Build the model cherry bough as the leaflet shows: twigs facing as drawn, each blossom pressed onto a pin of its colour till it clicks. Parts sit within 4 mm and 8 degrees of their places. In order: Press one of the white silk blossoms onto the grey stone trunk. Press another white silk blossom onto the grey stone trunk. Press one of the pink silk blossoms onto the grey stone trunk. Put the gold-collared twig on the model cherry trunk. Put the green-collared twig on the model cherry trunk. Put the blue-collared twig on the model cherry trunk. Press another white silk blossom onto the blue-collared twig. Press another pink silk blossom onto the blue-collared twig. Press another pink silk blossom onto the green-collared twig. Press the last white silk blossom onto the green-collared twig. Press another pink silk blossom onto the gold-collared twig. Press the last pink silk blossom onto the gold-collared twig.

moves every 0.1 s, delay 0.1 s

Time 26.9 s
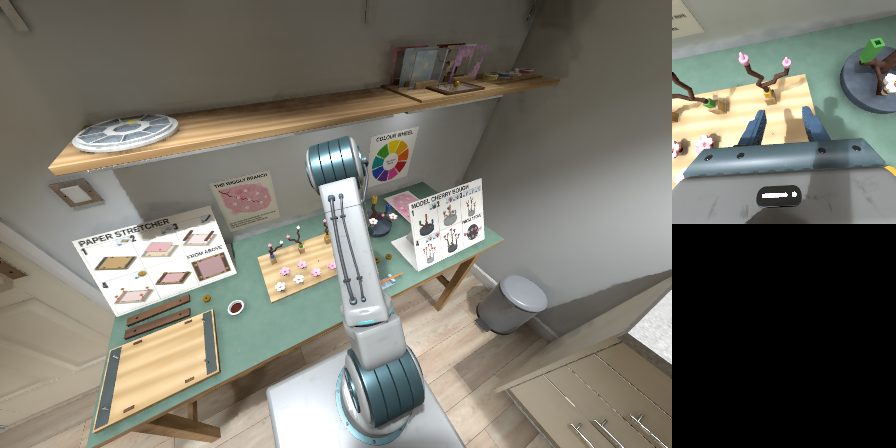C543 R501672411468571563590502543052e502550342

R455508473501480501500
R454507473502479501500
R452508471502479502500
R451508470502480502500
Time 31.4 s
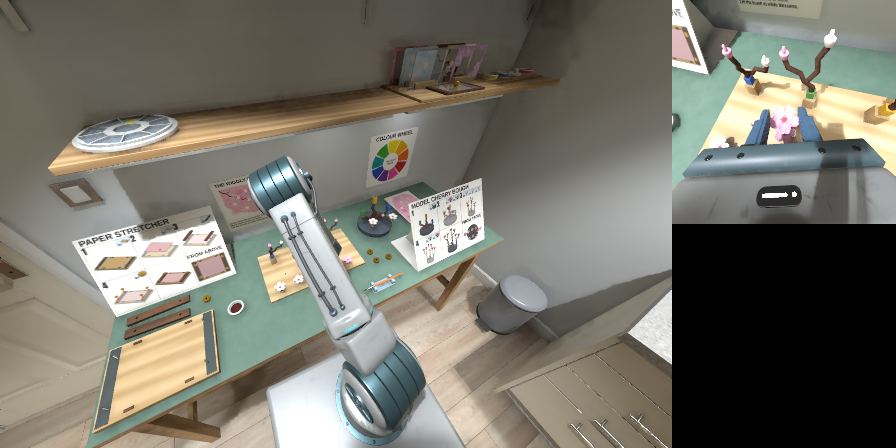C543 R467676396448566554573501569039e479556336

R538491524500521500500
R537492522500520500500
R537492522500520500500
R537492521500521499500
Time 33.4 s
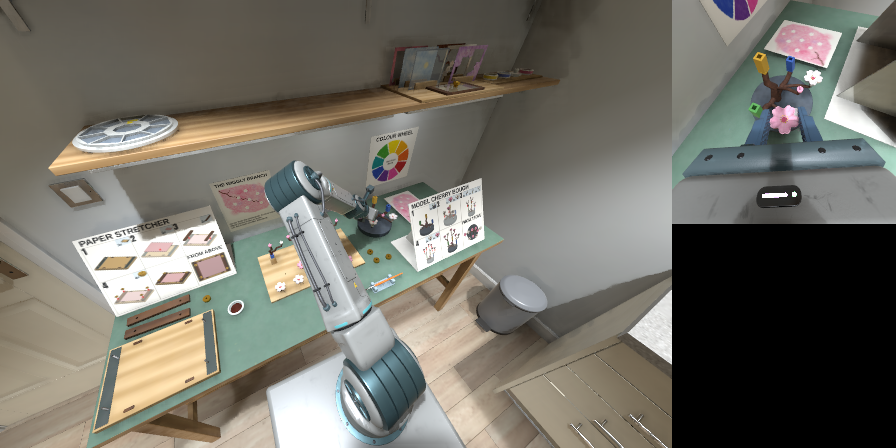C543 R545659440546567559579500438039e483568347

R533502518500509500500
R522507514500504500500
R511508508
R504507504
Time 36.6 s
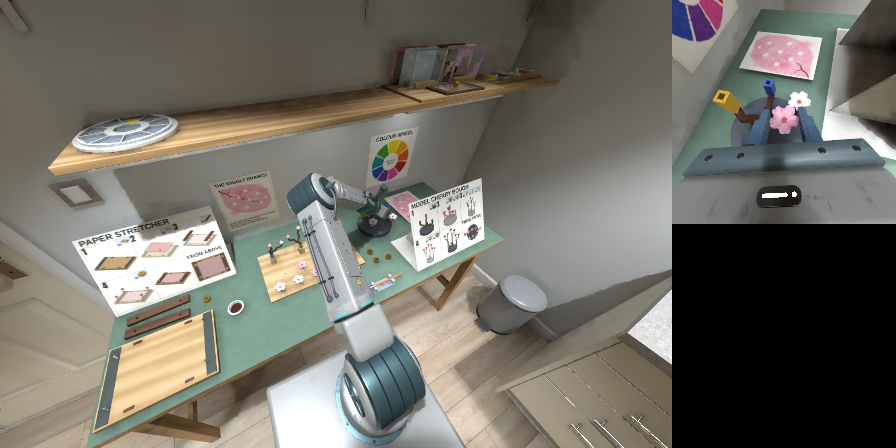C543 R558667448552566554571502430039e489578355

hold
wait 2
R500499500
R497493497499499499500
R492487493498497499500
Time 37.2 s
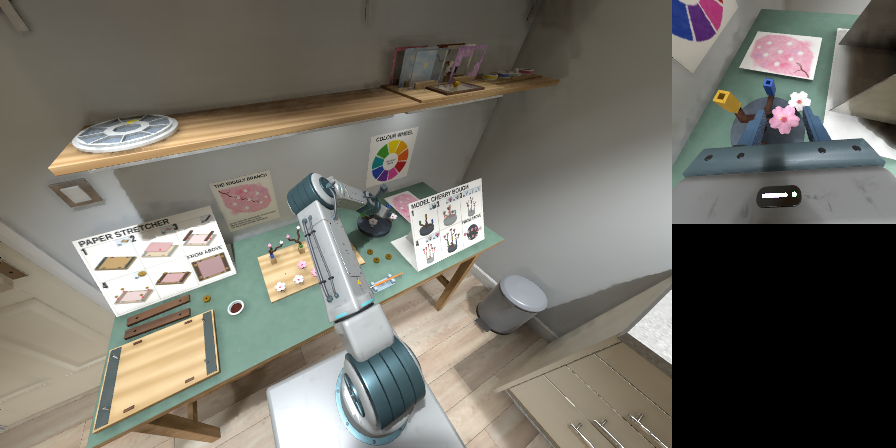C543 R558667448552566554571502430053e489577355

R484481486499492500500
R479481481499487501477
R474490477498483501500
R470501477498481500500
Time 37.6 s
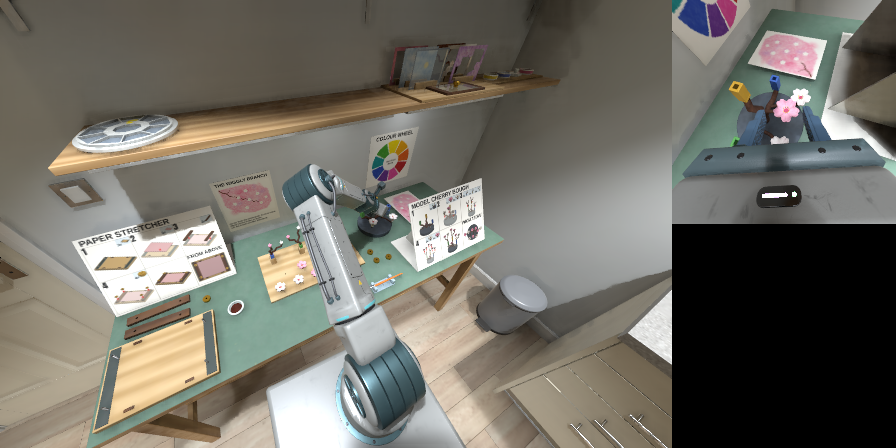C543 R551660442545567560580500440036e490564348

R468509478498480500500
R469510480498480500500
R471509481498480501500
R471509482498479501500e519484495
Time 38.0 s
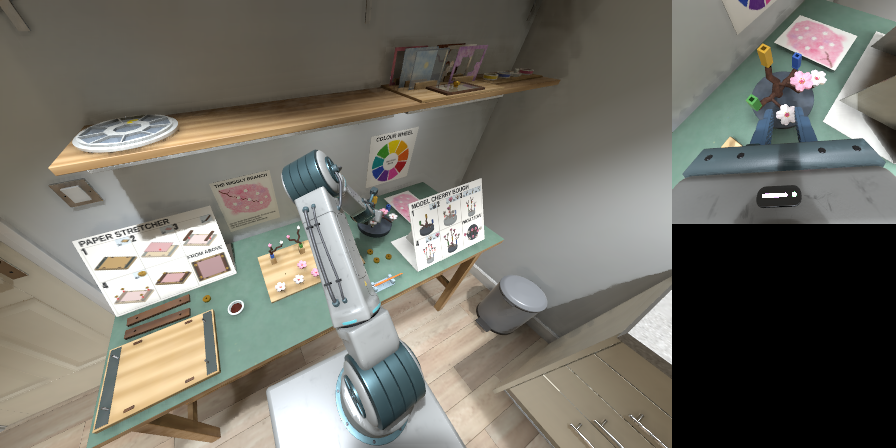C543 R539663433527568568593499464030e492556343

R470509483498479501500e519486496
R470509484499479501500e516490498
R469509485499480501500e513493499
R468509486498480501500
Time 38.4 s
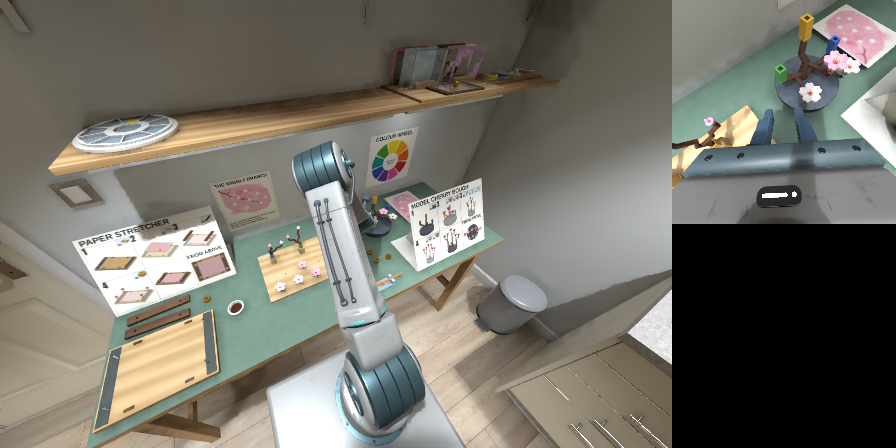C543 R527666426506570572600499493030e498552342

R467509486498479500500
R466510486498479500500
R463511486498480500500
R460512488498480501500
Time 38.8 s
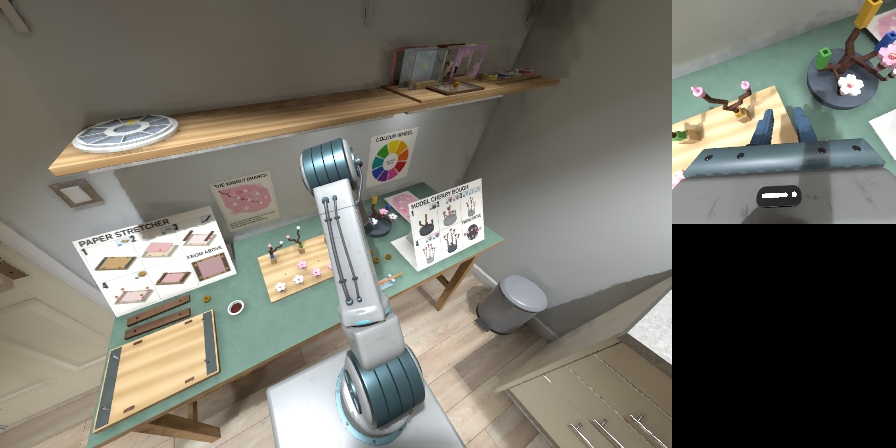C543 R513670420486571569598499521030e500551342

R460514491498481501500
R464516497499484501500
R473517504499490500500
R483517508
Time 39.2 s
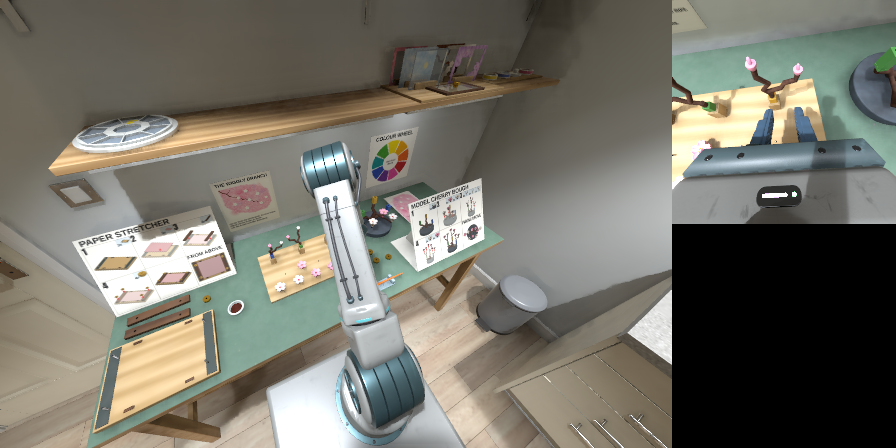C543 R498676418470572562590500544030e499556345

R492512508500499500500
R496507505
R499503503
R499501502
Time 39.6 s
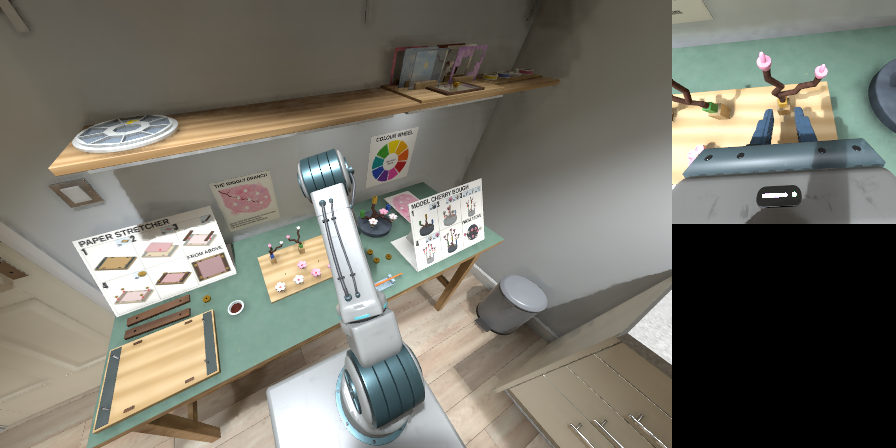C543 R494680420469573561589500545030e497559348

hold
hold
R500501501
R497506506
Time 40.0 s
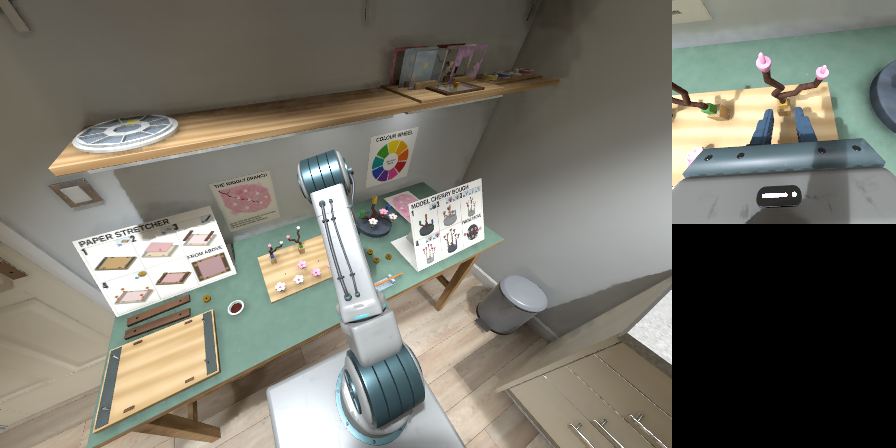C543 R494680421469573561589500545030e497560348

R493511511
R492513512501499500500
R494511510
R498507505e502507505
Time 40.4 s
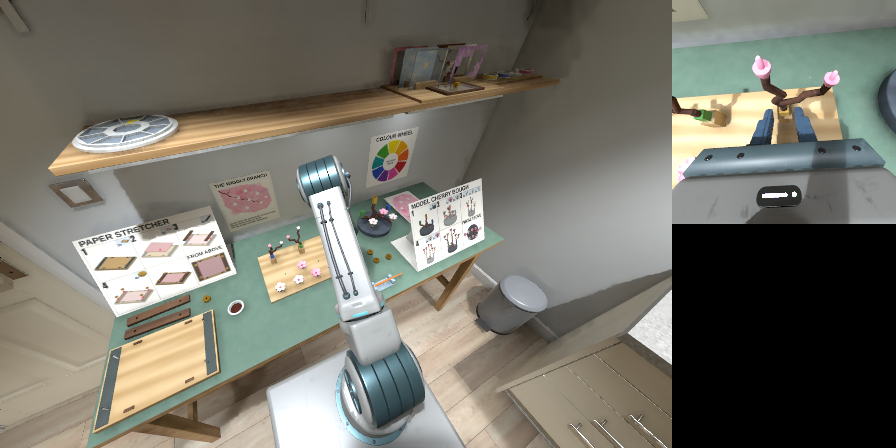C543 R492685425468572562589500546030e496565351

R499502503
hold
R500499500500501500470
hold
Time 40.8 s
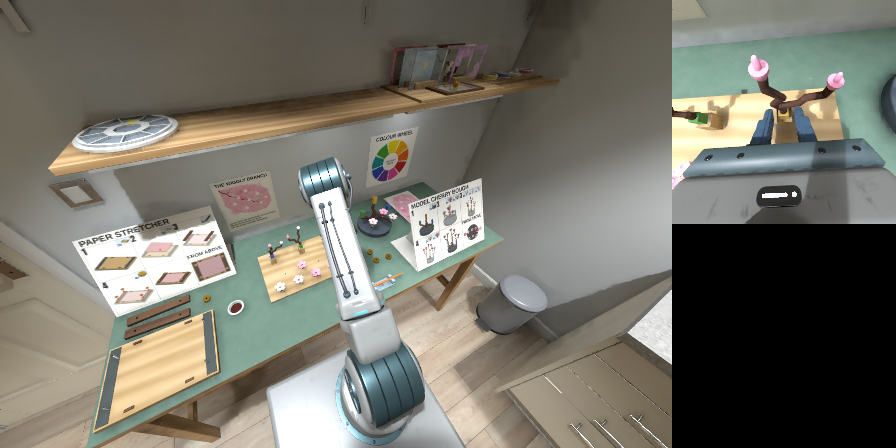C543 R491685426468572562589500546028e496565351

hold
hold
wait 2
R500491500
R500482500
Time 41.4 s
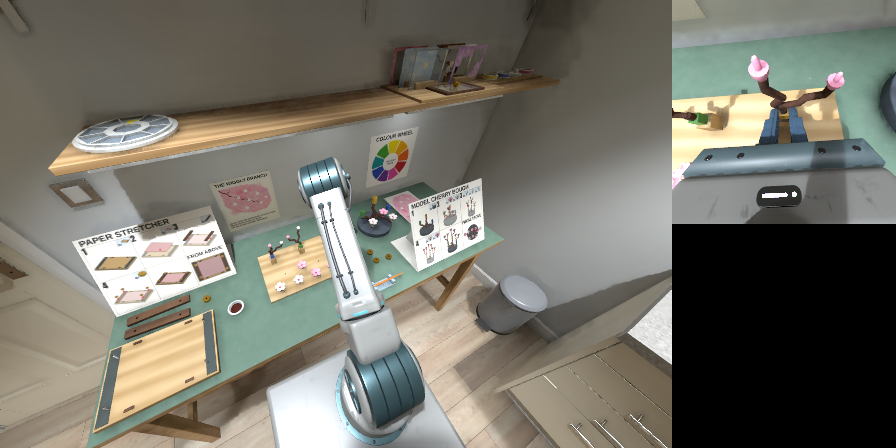C543 R491685426469572562589500545014e496564351

R501473499
R501470500
R506465502
R512462506
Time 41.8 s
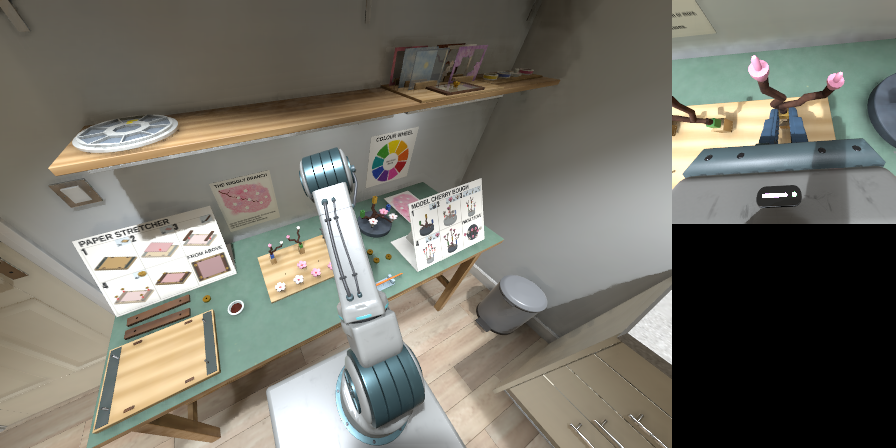C543 R492673426469572562589500545014e500555345

R524467514
R535473521
R543478526
R548477527500499500500
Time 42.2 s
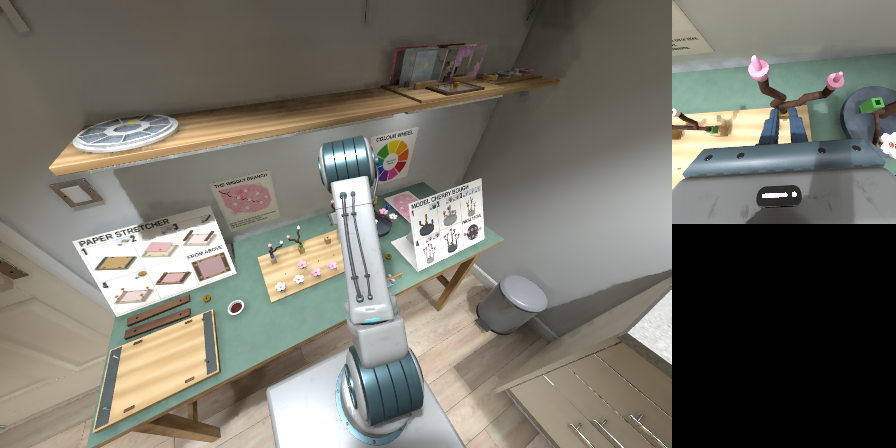C543 R505661433469572562589500545014e512550343

R548478528
R549478528
R548479528
R548478528500500499500
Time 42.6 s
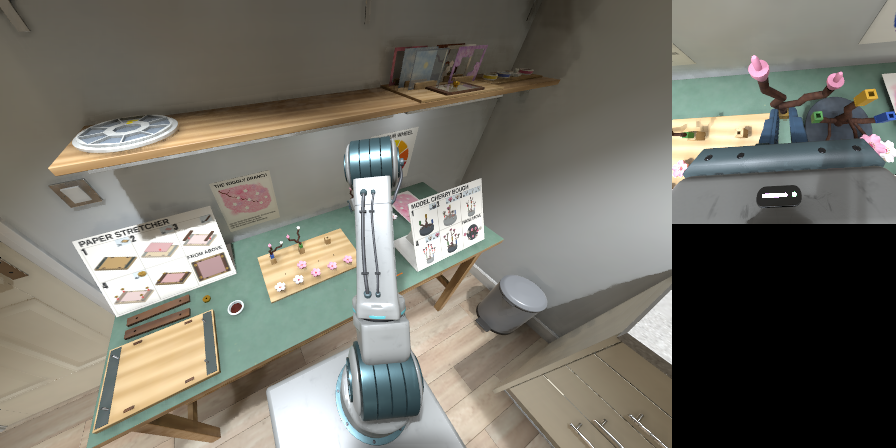C543 R524652445468572562589500546014e522552346

R548478528
R547478528
R542482525
R534487522
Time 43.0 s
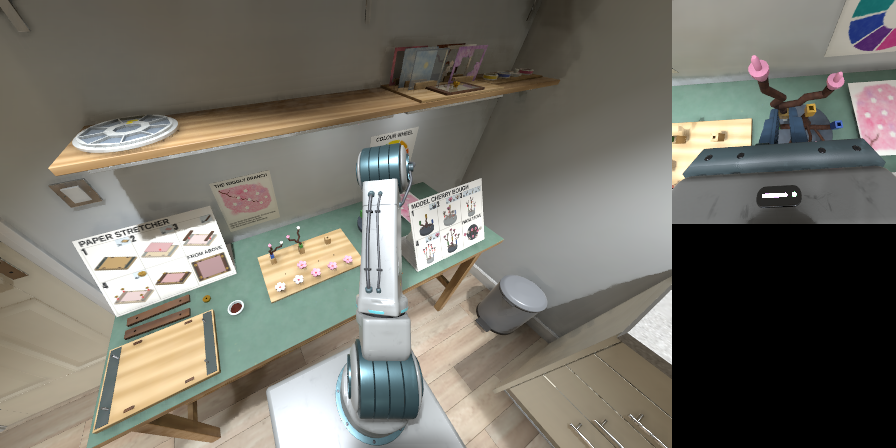C543 R542644456468572561589499546014e529558351

R521497518
R511506515
R503509510
R500507506
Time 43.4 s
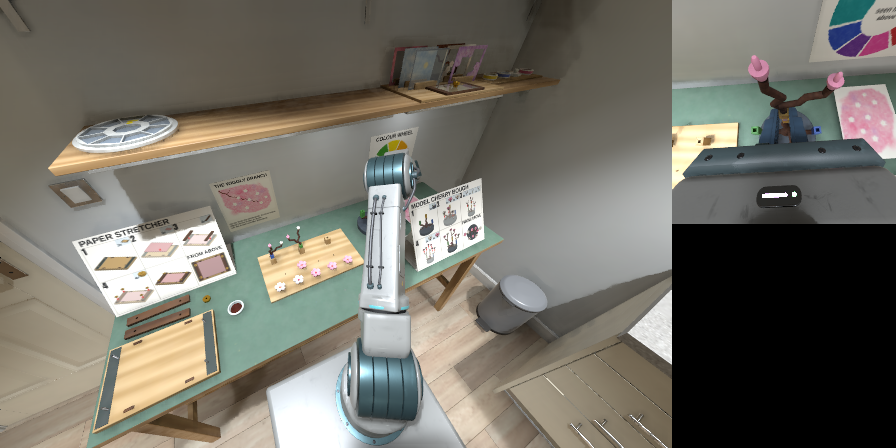C543 R548645462468572561589500546014e532565355

R499503502
hold
R500501500
hold
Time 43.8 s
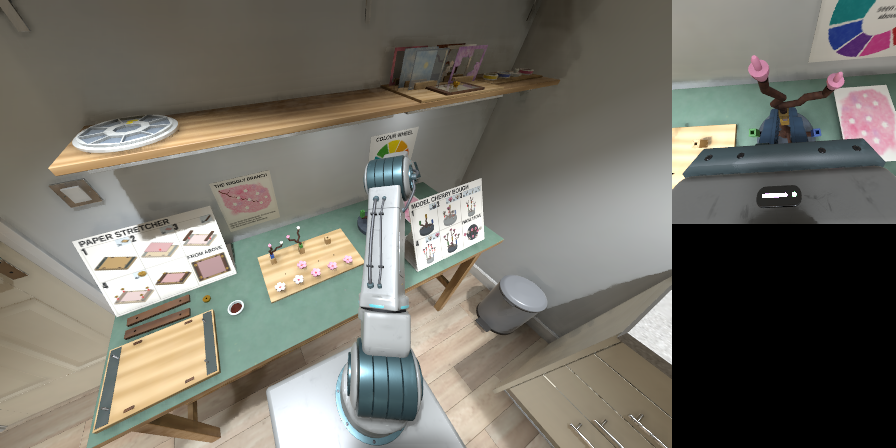C543 R548645463468572562589499546014e532565355

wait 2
R499500500
R498501501
R498501502
R498502503
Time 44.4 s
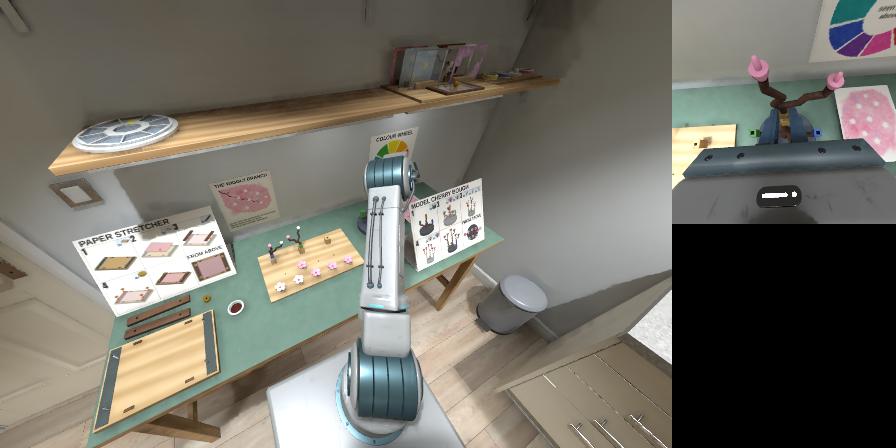C543 R548646464468572562589499546014e532566356

R498503502
R499504501
R500505500
R500506500
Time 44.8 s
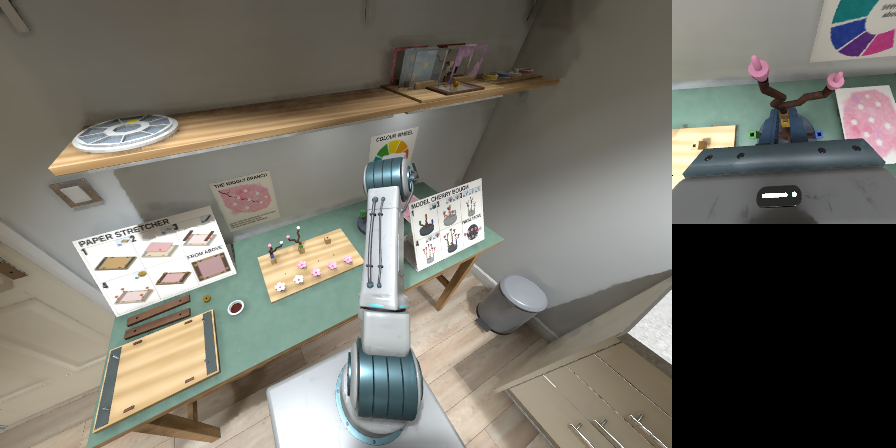C543 R547648464468572562589499546014e532567356

R500506500
R499507500
R499508501
R499506500
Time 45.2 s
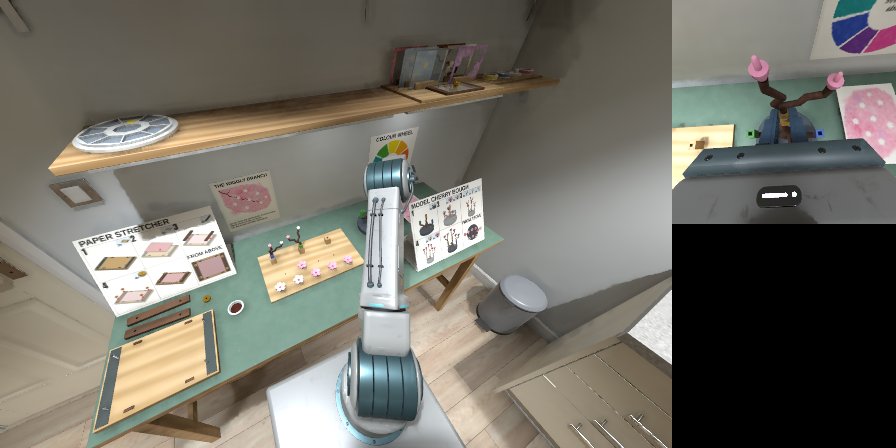C543 R547650464468572562589499546014e532568357

R500506500
R500507501
R500507501
R500506500
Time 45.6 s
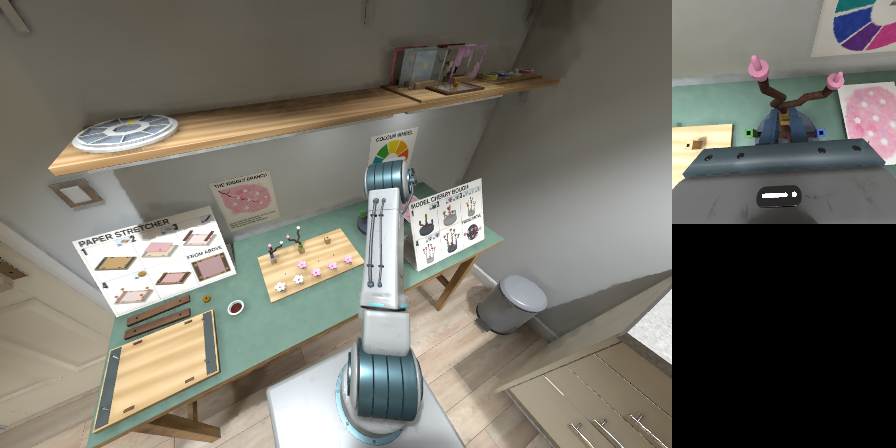C543 R547653464468572562589499546014e533569358

R499506500
R500506501
R500505501
hold
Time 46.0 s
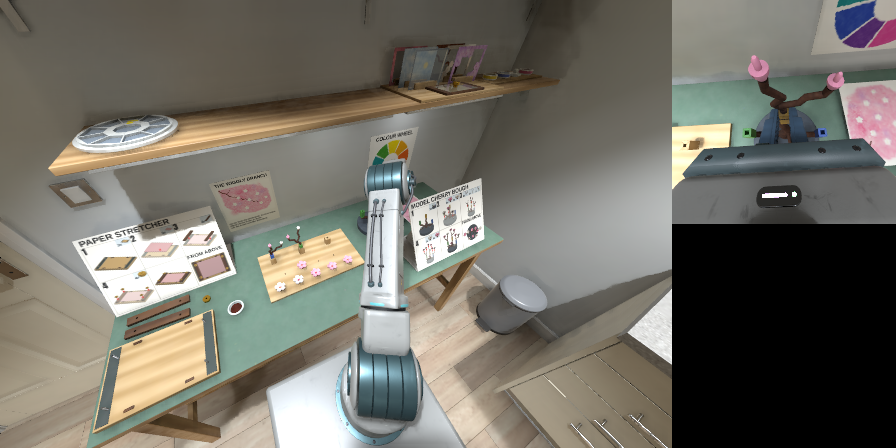C543 R547654464468572562589499546014e533570358

hold
R500500501
hold
hold
hold
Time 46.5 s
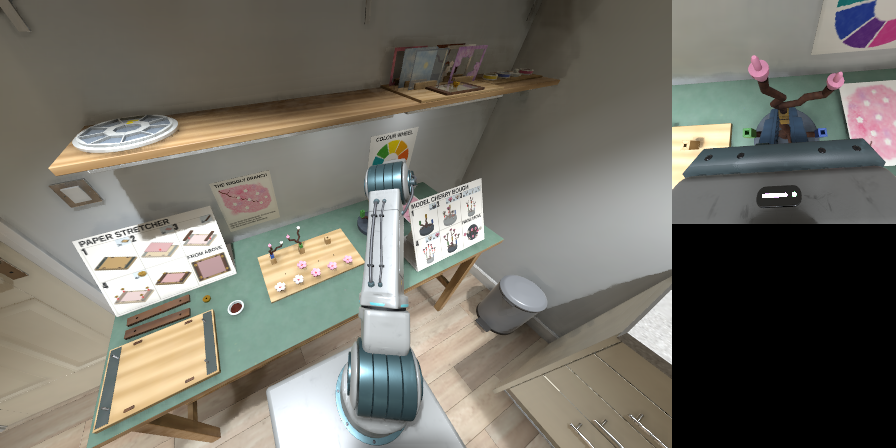C543 R547654464468572562589499546014e533570358

R500500500
hold
hold
hold
R500500500500500500516
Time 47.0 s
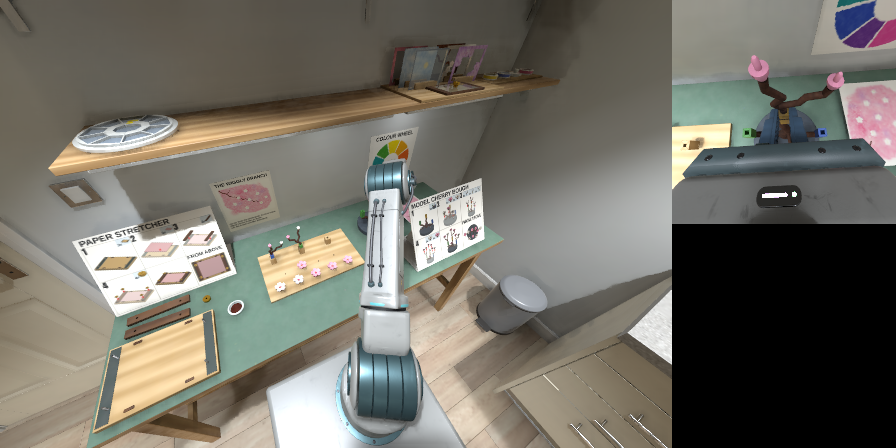C543 R547654464468572562589499546014e533570358

hold
hold
hold
R501499499
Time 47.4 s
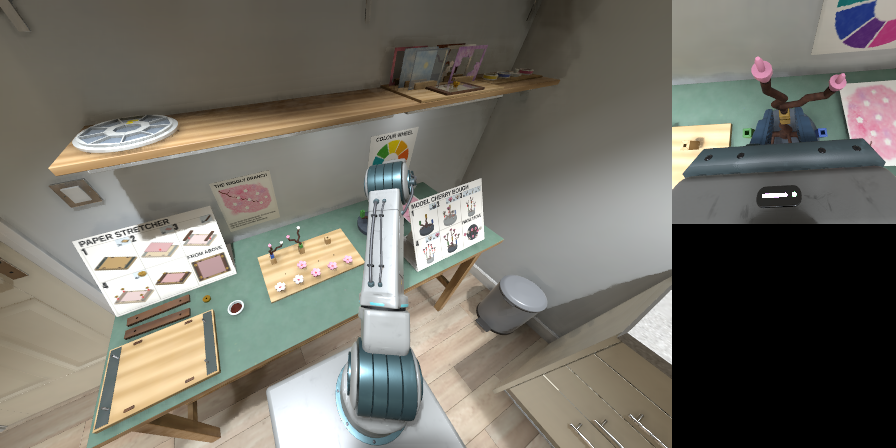C543 R547654464468572562589499546030e533570358

R503495494
R504489488
R504483481
R500482476
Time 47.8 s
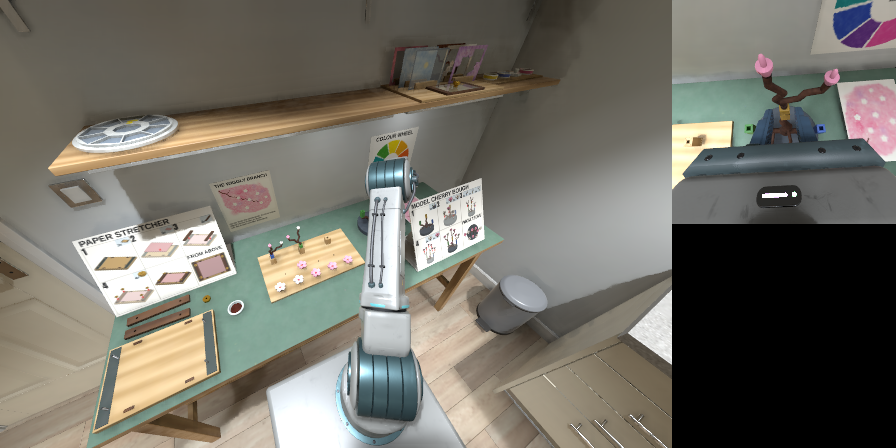C543 R549651460468572562589499546030e533565355

R488489472
R474499471
R461509470500500501500
R455514469501500501500
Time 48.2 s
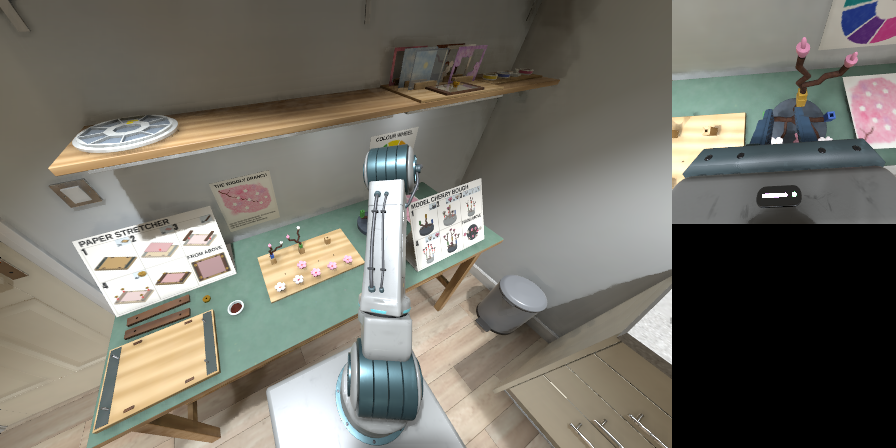C543 R540649448468572562589499546030e529554348

R453516468501500501500
R452516469501500501500
R451517469
R451517469501500501500
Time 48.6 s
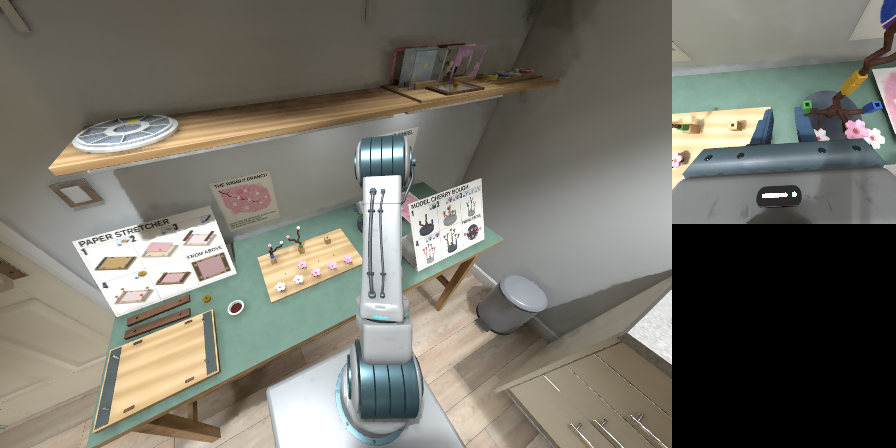C543 R521656435468570563589500545030e523548343

R452516469
R453517469501500501500
R452517469501500501500
R452517469501500501500
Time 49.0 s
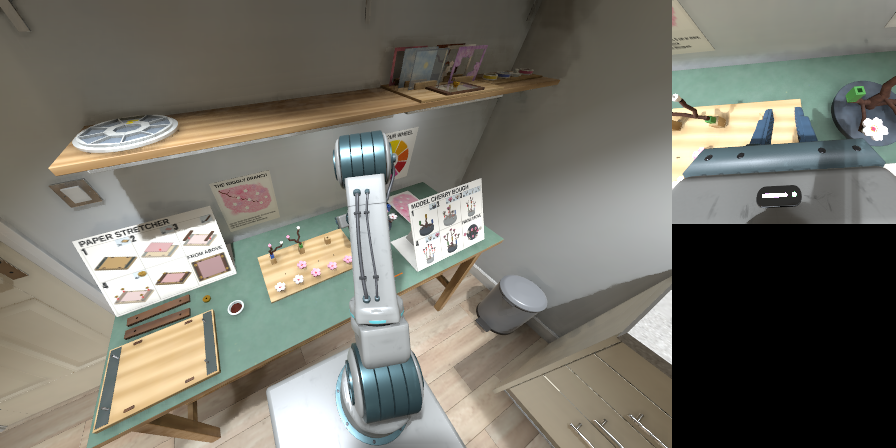C543 R502663422467569564589500545030e511547340

R452516469501500501500
R452516469
R452517469501500501500e446510488
R453517471e439515484
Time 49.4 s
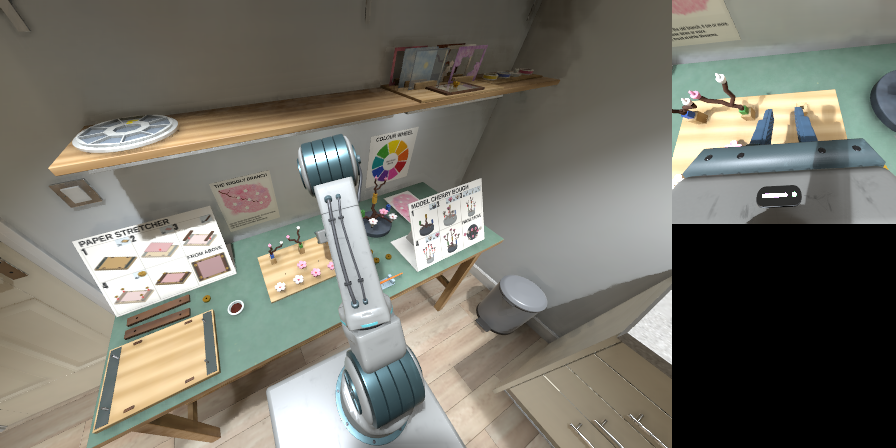C543 R483669410466568565589501545030e493549337

R456519477501500500500e443518485
R462519486501501500500
R474519497
R483516505
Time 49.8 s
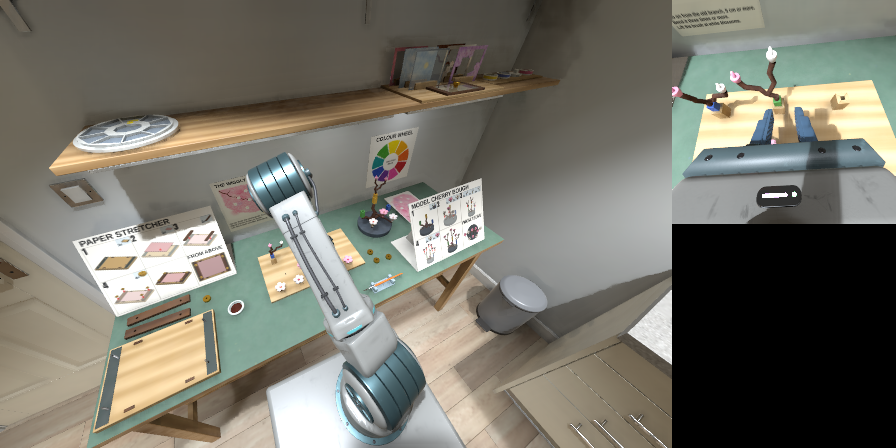C543 R468677403467567566589500545030e476556333

R492511508
R496506506
hold
R499501501
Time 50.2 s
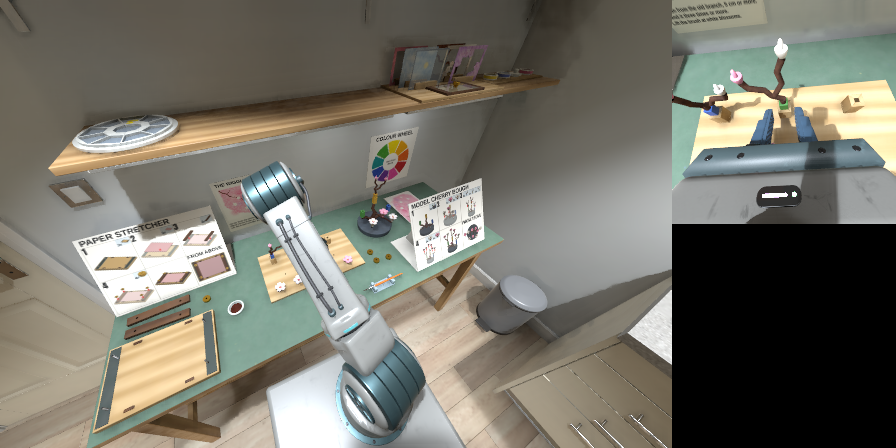C543 R465680405467567566589500545030e473560335

hold
hold
hold
R497506506
R494513512
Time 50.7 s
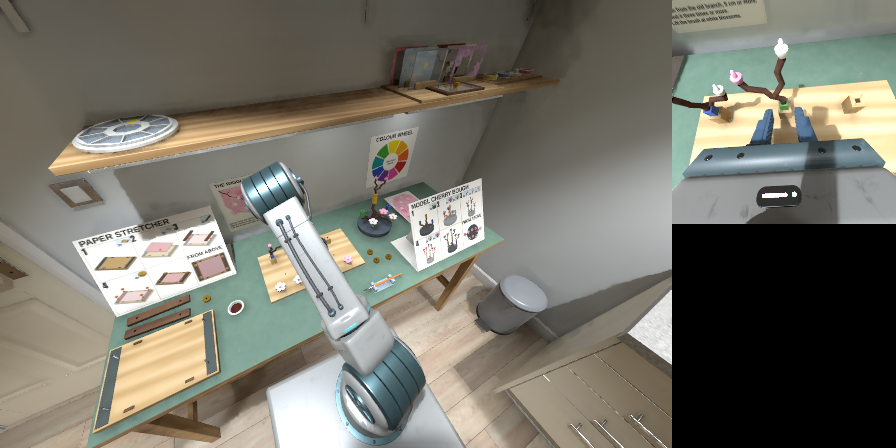C543 R465680406467567566589500545030e473560335

R493515513
R495511510500499500500
R498505505
R499502503
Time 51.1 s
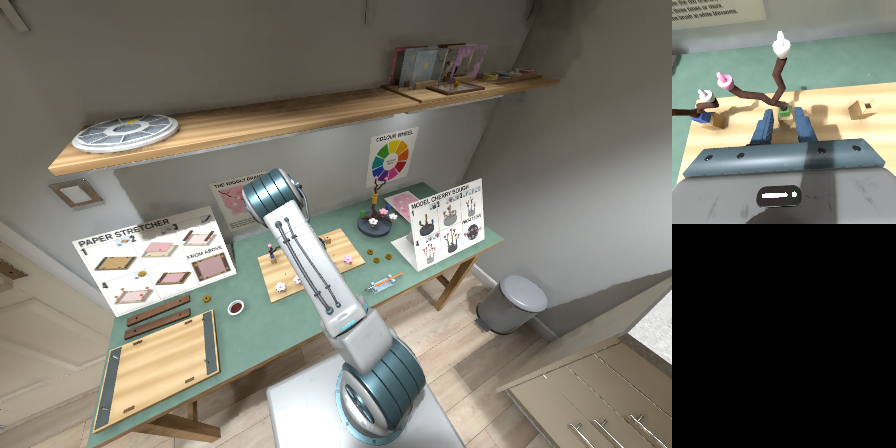C543 R463686410466567566589500545030e472566338

hold
R500500500500500500470
hold
hold
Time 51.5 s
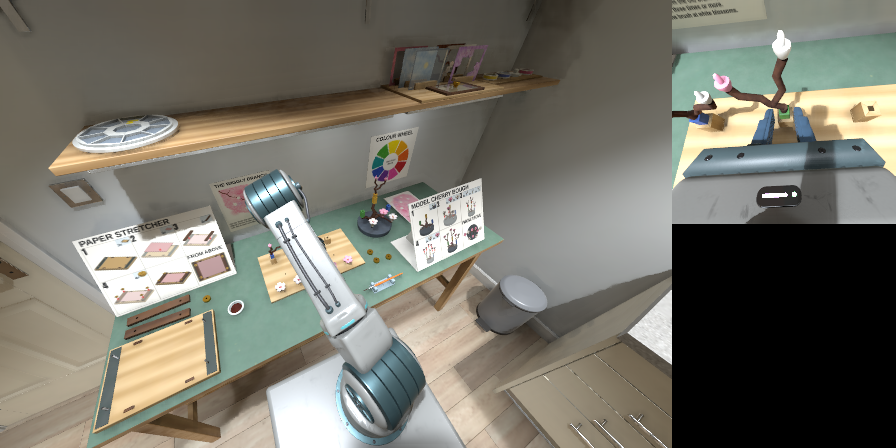C543 R462686411466567566589500546015e472566338

hold
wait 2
R501491500
R501482500
R501473500
